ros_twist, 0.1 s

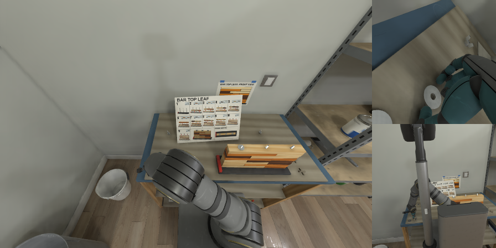R 355 315 10, 0 0 -100, 100 -1 0, 25, tips 13 13 90, 13 66 91, 5 37 63. Base. Head 0 47. Camera 19 160 713, 68 0 -73, 0 -100 0

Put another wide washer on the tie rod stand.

twist: {linear: {x: 0.000, y: 0.000, z: 0.000}, angular: {x: 0.00, y: 0.00, z: 0.00}}
gripper: {position: 0.019}
thumb: {thumb_x: 0.000, thumb_y: 0.000, thumb_z: 0.000}
index: {index_x: 0.000, index_y: 0.000, index_z: 0.000}
middle: {middle_x: 0.000, middle_y: 0.000, middle_z: 0.000}
cmd_vel: {linear: {x: 0.000, y: 0.000}, angular: {z: 0.00}}
head: {pan: 0.00, tilt: 0.00}
